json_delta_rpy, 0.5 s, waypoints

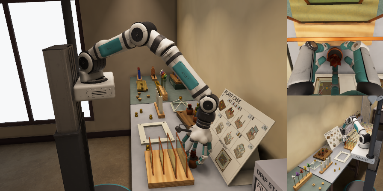R 476 -406 871, -24 3 -97, 84 50 -19, 58, tips 0 -37 147, 35 -12 147, 22 30 147, -22 30 146, -35 -11 147. Base. Camera 159 -1187 1430, 14 94 -31, 99 -16 -5

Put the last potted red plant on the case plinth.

{"arm": {"position": {"x": -0.1, "y": -0.8, "z": -6.6}, "rotation": {"roll": -0.1, "pitch": -0.1, "yaw": 0.0}, "grip": 0.27, "thumb": {"thumb_x": 0.0, "thumb_y": 9.3, "thumb_z": 0.0}, "index": {"index_x": -9.8, "index_y": 3.4, "index_z": 0.0}, "middle": {"middle_x": -4.8, "middle_y": -6.7, "middle_z": 0.0}, "ring": {"ring_x": 4.8, "ring_y": -6.5, "ring_z": 0.0}, "little": {"little_x": 7.9, "little_y": 2.8, "little_z": 0.0}}}
